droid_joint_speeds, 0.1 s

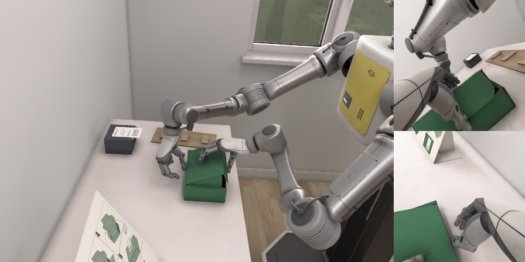R joints 55 6 -33 58 48 -86 10, 690 12 853, -48 -5 -87, 71 57 -42, 22, tips 15 31 134, 25 70 135, 7 69 135, -11 44 71. L joints 39 27 -78 115 -17 -84 85, 554 -11 887, 38 -5 -92, -91 14 -38, 98, tips 10 2 135, 25 -112 135, 6 -113 135, -11 -113 132. Torso joints 773. Base. Camera 658 918 1598, -2 -85 -53, -100 -1 6

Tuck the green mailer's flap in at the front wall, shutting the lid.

[0.00, 0.00, 0.00, 0.00, 0.00, 0.00, 0.00, 0.71, 0.000, 0.000, 0.000, 0.000, 0.000, 0.000, 0.000, 0.000, 0.000, 0.000, 0.000, 0.000, 0.00, 0.00, 0.00, 0.00, 0.00, 0.00, 0.00, 0.22, 0.000, 0.023, -0.008, 0.000, 0.000, 0.000, 0.000, 0.000, 0.000, 0.000, 0.000, 0.000, 0.000, 0.000, 0.000, 0.00]
